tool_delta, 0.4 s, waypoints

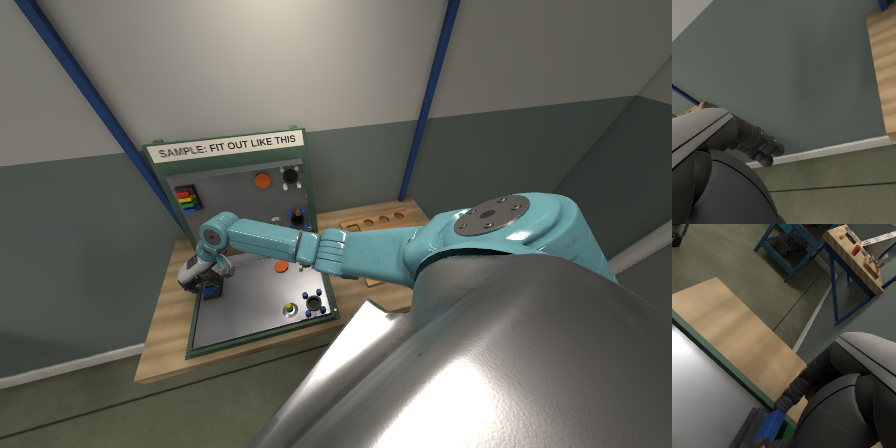R -356 572 302, 0 100 0, -96 0 -27, 17, tips 16 24 124, 15 67 126, 7 45 62. L -447 379 -98, 0 100 0, 76 0 -65, 96, tips 15 12 123, 21 -106 124, 4 -106 125. Base. Head -50 46. Camera 634, 0 72 69, 100 0 0

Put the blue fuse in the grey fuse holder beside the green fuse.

R500499489500500501503t500498500i500503500m500498505 L500500500 B500500500
